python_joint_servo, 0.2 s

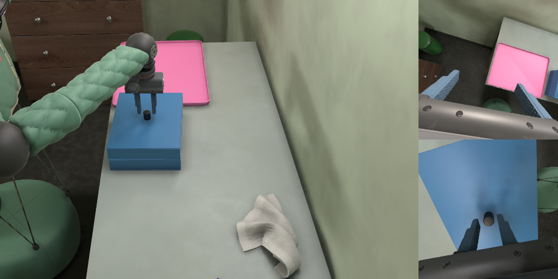R joints 113 62 -106 122 -79 88 155, 640 -301 126, 0 0 -100, -99 12 0, 34. L joints 137 69 -91 117 105 -103 50, 584 385 478, 43 0 -90, 0 -100 0, 110. Torso joints 545. Base. Camera 659 -1447 966, 12 75 -65, 99 -14 2
right.servo_j([1.978, 1.085, -1.857, 2.125, -1.379, 1.537, 2.705])
right.gripper.move(0.034)
left.servo_j([2.392, 1.196, -1.596, 2.038, 1.836, -1.792, 0.869])
left.gripper.move(0.110)
torso.move(0.545)
base.move(0.000, 0.000, 0.000)

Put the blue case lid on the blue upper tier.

right.servo_j([2.025, 1.079, -1.856, 2.112, -1.336, 1.565, 2.697])
left.servo_j([2.391, 1.197, -1.597, 2.040, 1.835, -1.790, 0.870])
torso.move(0.546)
